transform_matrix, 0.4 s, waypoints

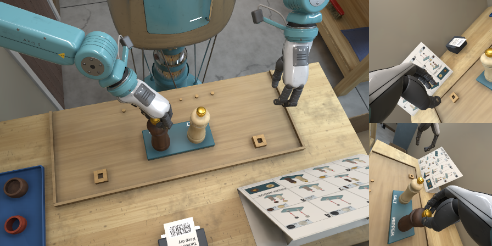R 445 -134 204, -1 0 -100, 68 73 -1, 17, tips 15 30 124, 24 61 125, 6 62 125. L 462 169 249, 0 0 -100, -99 11 0, 31, tips 15 -24 124, 24 -70 125, 7 -70 125. Base. Camera 735 -155 819, -39 13 -91, 24 97 4
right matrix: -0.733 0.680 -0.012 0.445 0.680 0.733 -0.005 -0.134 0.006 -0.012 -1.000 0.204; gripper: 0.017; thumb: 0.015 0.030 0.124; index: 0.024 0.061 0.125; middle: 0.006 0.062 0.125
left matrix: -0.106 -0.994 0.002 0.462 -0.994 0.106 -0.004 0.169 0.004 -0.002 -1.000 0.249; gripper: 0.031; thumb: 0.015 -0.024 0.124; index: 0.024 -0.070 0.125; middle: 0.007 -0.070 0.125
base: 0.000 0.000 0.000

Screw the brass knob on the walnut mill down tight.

right matrix: -0.066 0.998 -0.009 0.446 0.998 0.066 0.001 -0.133 0.002 -0.009 -1.000 0.204; gripper: 0.002; thumb: 0.017 0.046 0.119; index: 0.023 0.054 0.123; middle: 0.006 0.055 0.123
left matrix: -0.106 -0.994 0.002 0.461 -0.994 0.106 -0.004 0.169 0.004 -0.002 -1.000 0.248; thumb: 0.016 -0.024 0.125
